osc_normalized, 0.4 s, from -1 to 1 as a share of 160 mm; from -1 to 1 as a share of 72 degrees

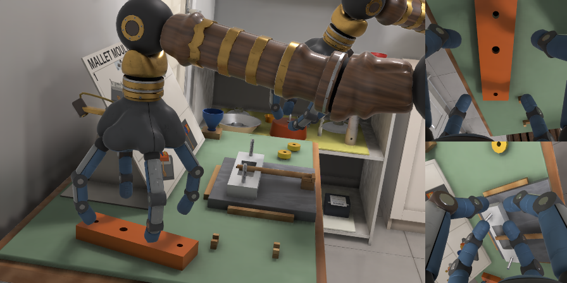R 563 -144 145, 40 -7 -91, -52 80 -29, 36, tips 0 -28 179, 27 0 179, 0 28 179, -28 0 179. L 666 300 77, 0 0 -100, 73 -68 0, 130, tips 0 75 179, 74 0 179, 0 -74 179, -74 0 179. Camera 249 994 470, 38 -87 -32, -90 -42 8

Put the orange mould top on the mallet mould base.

[0.082, -0.377, -0.114, 0.059, -0.226, 0.073, 0.62, 0.000, 0.000, 0.000, 0.000, 0.000, 0.000, 0.000, 0.000, 0.000, 0.000, 0.000, 0.000, -0.003, -0.002, 0.002, 0.000, 0.000, 0.000, -0.33, 0.000, 0.000, 0.000, 0.000, 0.000, 0.000, 0.000, 0.000, 0.000, 0.000, 0.000, 0.000]
